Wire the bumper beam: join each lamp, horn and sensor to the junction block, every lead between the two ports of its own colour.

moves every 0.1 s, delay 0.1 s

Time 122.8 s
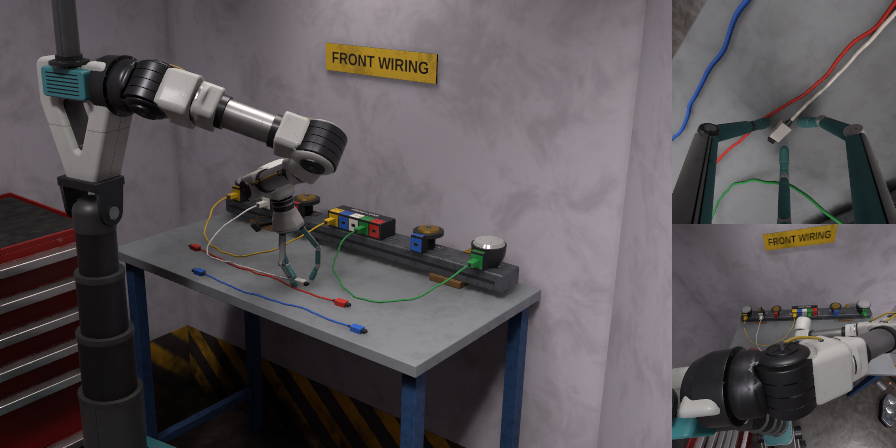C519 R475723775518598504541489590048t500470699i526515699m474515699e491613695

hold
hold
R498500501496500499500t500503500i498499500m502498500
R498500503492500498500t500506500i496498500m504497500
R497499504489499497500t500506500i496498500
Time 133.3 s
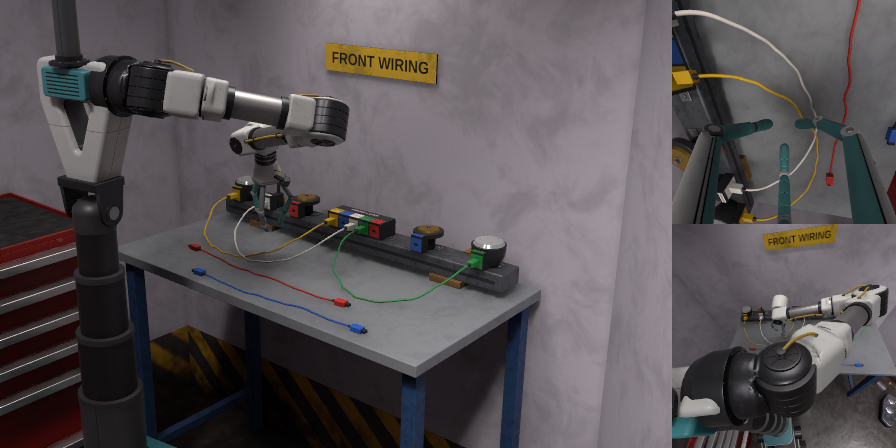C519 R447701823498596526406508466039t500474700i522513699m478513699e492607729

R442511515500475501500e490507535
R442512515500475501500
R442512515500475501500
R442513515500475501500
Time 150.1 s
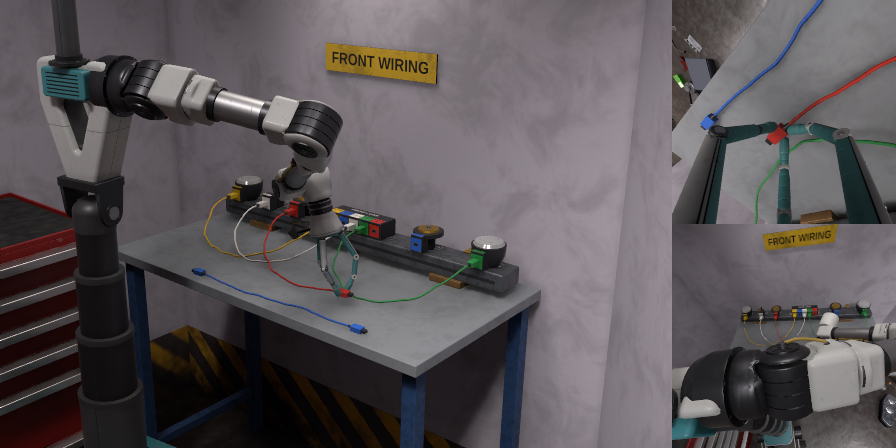C519 R504715743524596486531506595015t500482699i509507697m489507698e488598675

R501477529499476501500
R501479533499475501500
R501481535499475501500
R501481536499474500500t500514495i495490497
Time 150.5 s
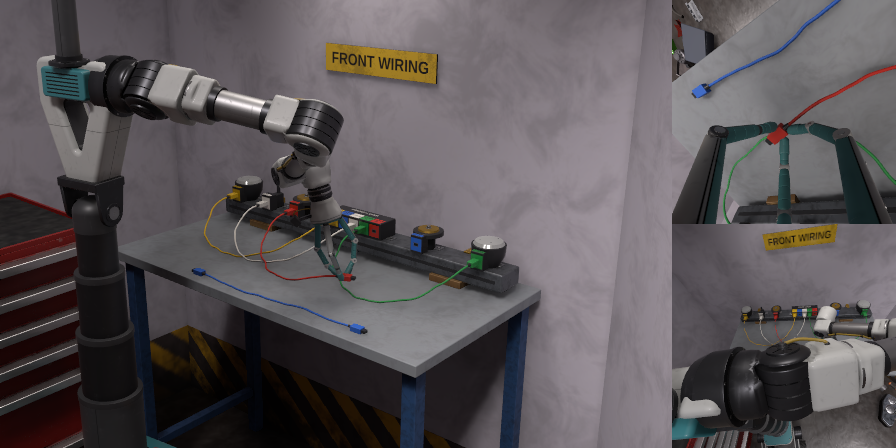C519 R505708755525596493501507600015t500482699i509507697m489507698e489599677

R501482536499474500500
R501481536499474500500e505500514
R501481536499475500500
R502481535499475500500t500515496m506489497
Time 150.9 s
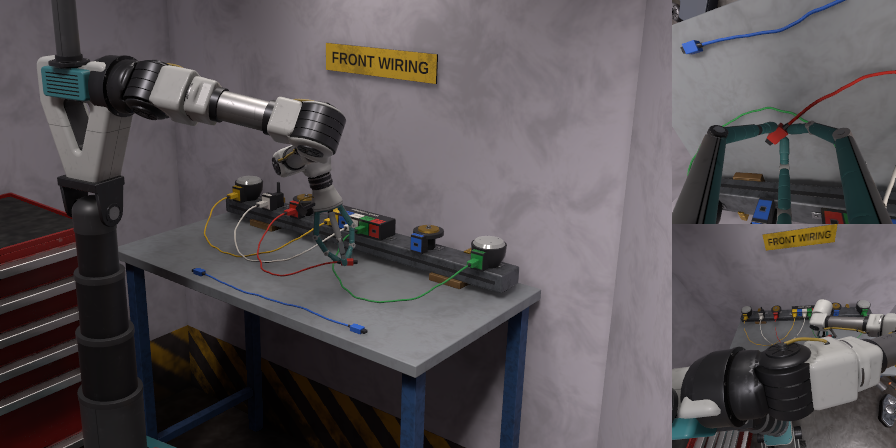C519 R505703765526596498477508597015t500482698i510506697m489507698e490600681

R502482535499475500500
R502482535499474500500
R503483536499474500500
R503484537498474500500
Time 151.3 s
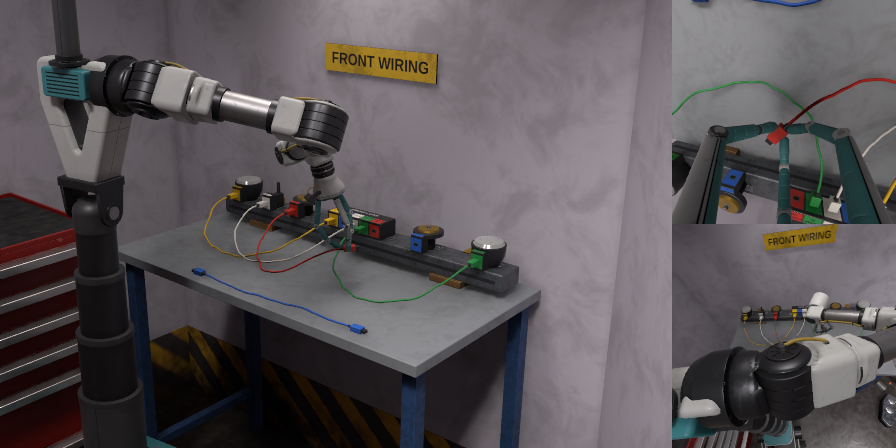C519 R507698778525597505448509585015t500482699i509506697m489507698e492600686

R505486536498474500500t500516495i496490497m505489496
R507488537499474499500
R509492536499475499500
R511499534499475499500
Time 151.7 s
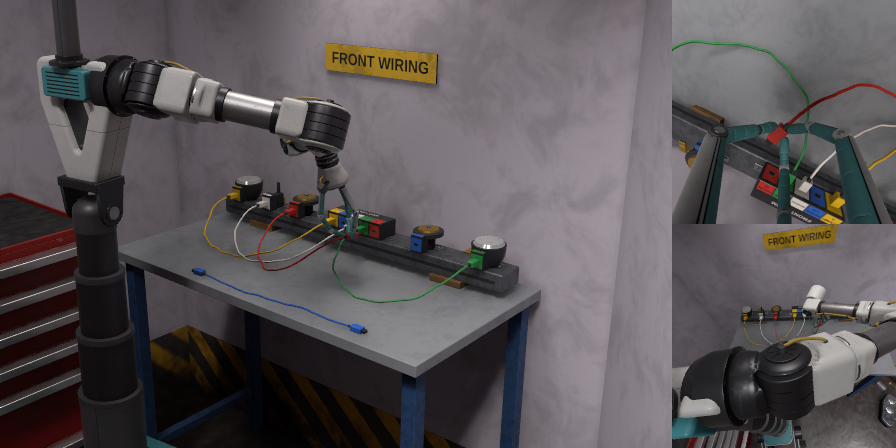C519 R509695790524597510427511568015t500482699i510506697m489507698e493602693

R514506531499477499500
R516513529499481500500t500517494m504489497
R516517528500485499500e502507524
R513517524
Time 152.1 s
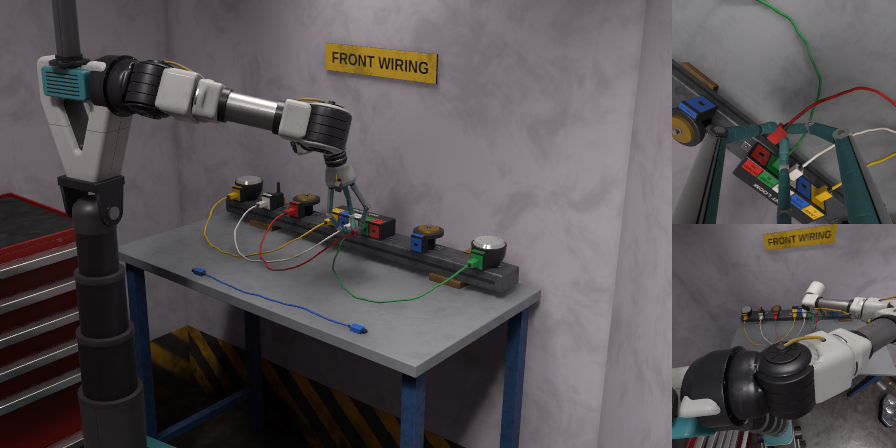C519 R514699799522597513415512551015t500482698i510506697m489507698e494604700

R509515520t500515495i497489497
R505509512t500514496i490493496m512492495
hold
R500500501500500500500
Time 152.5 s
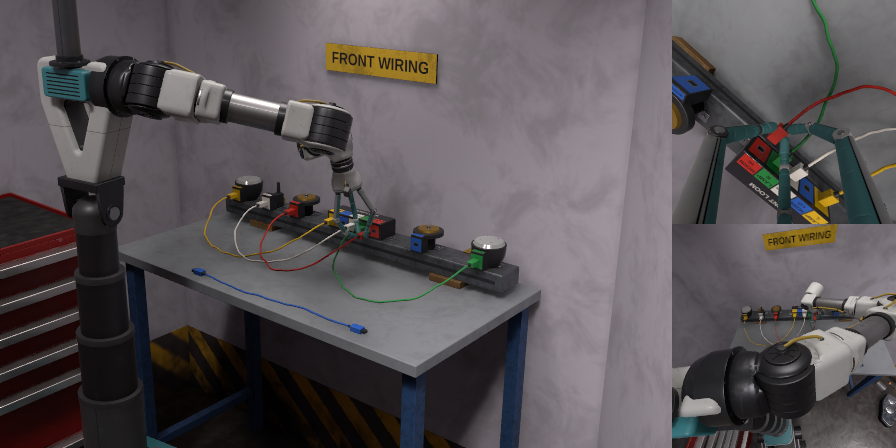C519 R517702803522597514414512549015t500483698i509507697m490508698e494606705

hold
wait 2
R502498503
R504498505501500500500
R507498508
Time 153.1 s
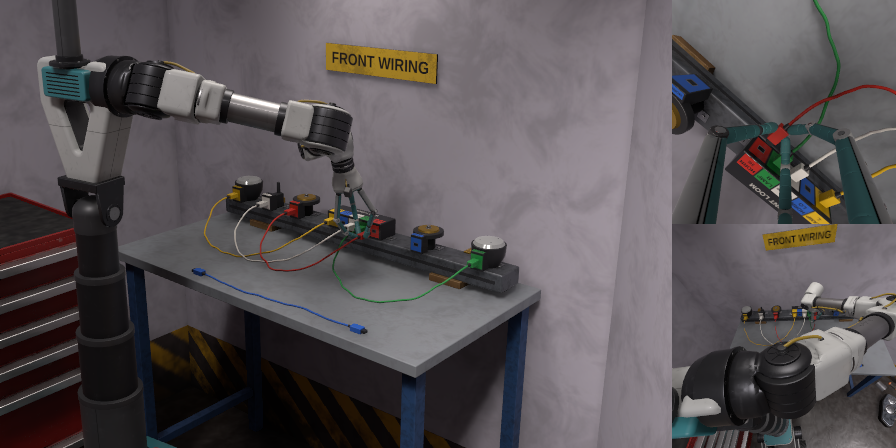C519 R517702804521597514414512549015t500483698i509508697m491508698e494606706

R507498509
R507498509
R506498508
R505498507
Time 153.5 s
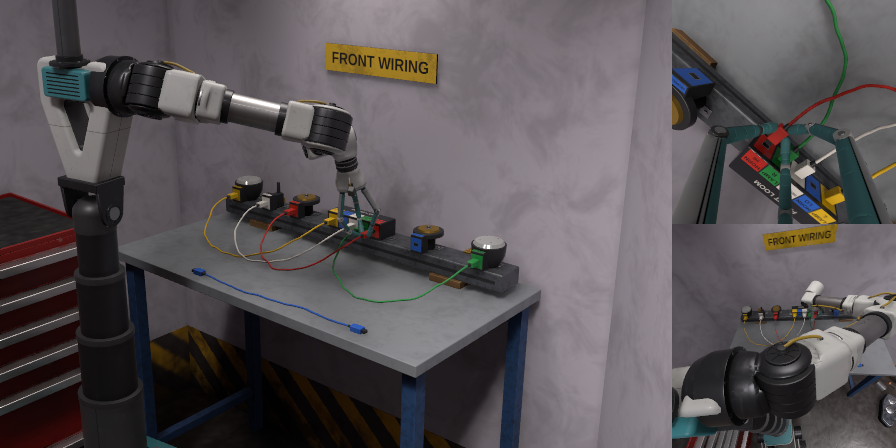C519 R520702806521597515414512549015t500483698i509508697m491508698e494606708

R505498507
R503498505500500500500
Rt500514495i486490494m512488494
R501498503t500516495i483489493m513487494
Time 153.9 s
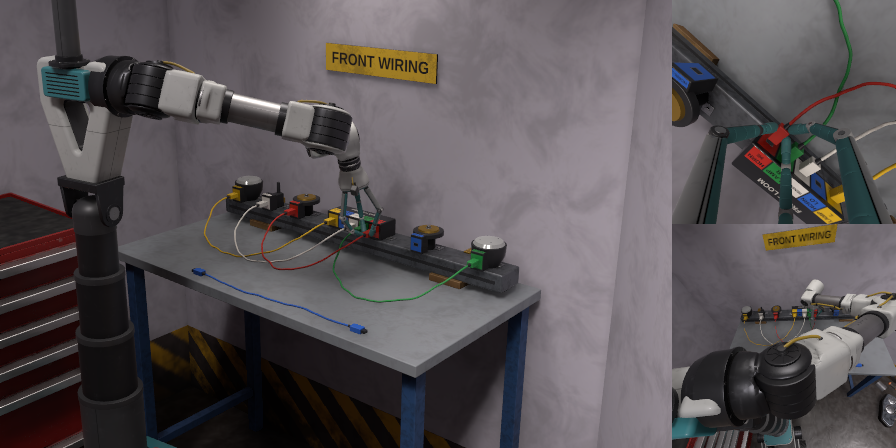C519 R521702808521597514414511549015t500483698i510508697m492509697e494607710

Rt500518494i481487492m515486493
R501498502
hold
R501498503t500522492i478486489m518483490
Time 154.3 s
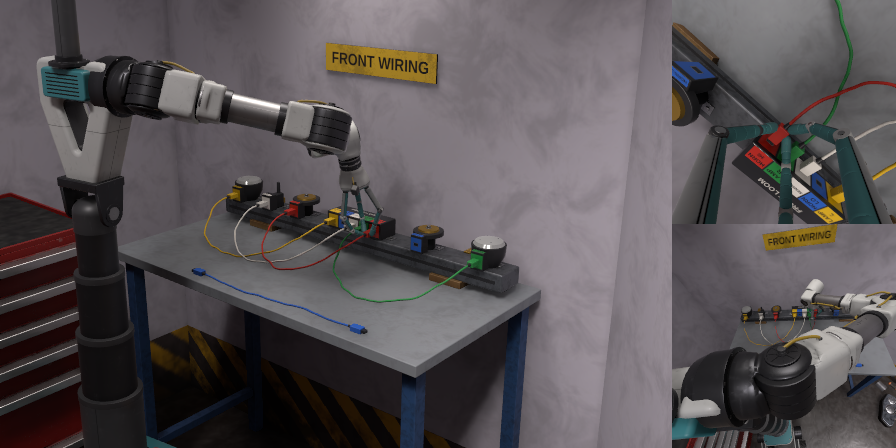C519 R521702808521597514414511549014t500483698i510507697m493509697e494607710

R503497506t500524491i474484487m521481488
R504496510t500525491i474483487m522481488
R506495513
R506495514m520480488
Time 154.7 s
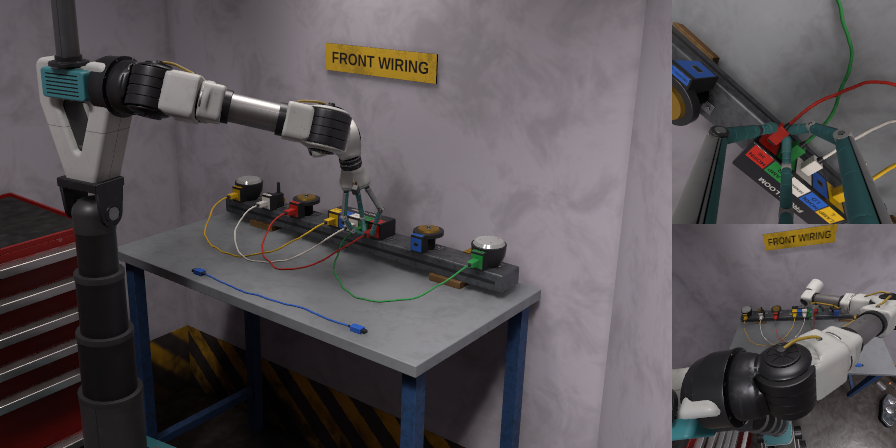C519 R522702809521597514414511549013t500484698i510507697m495509697e494607712

R506495514i473484487m519480489
Ri474484488m521482488
R504496511
hold
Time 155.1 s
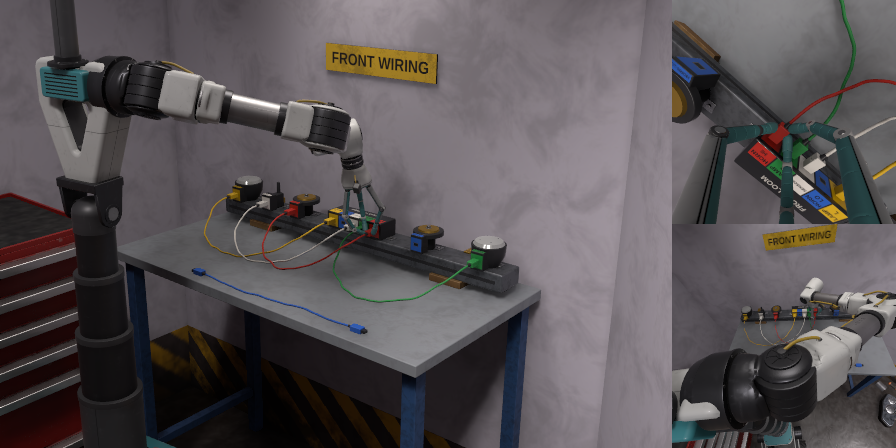C519 R523702810520597513414511550013t500483698i511507697m497509696e494607713

hold
R500498504
R497499498t500519493i479488491m514486492
R497499496t500507498i493496498m505495498
R496499496t500499500i501500500m499500500
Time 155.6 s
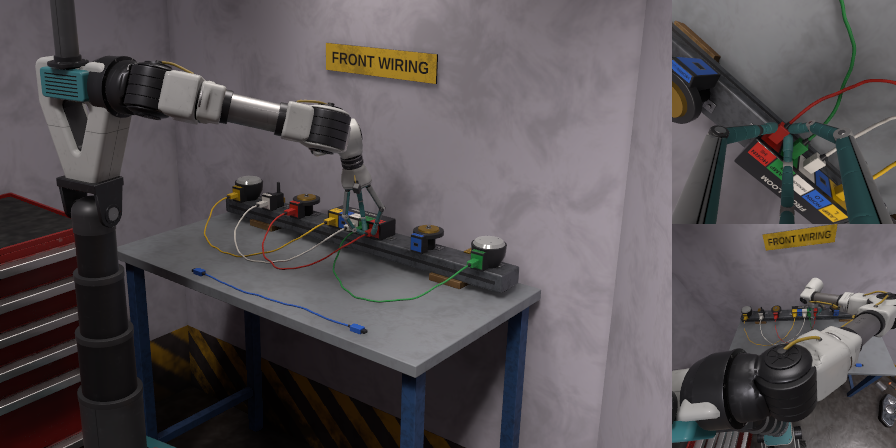C519 R522702809521597514414511550013t500483698i510507697m497509696e494607712

R496499496t500499500i502500500m499500500
R495498496t500499500i503501501m498500500
R494490495t500499500i503501501m498501500
R492481493500499500500t500499500i503501501
